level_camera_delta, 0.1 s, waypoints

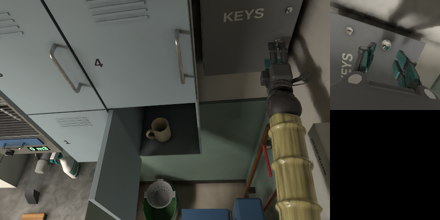R 274 564 613, 18 4 98, -1 100 -4, 56. Camera 981, -13 79 60, 99 16 0

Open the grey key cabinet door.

R508501531503499499500
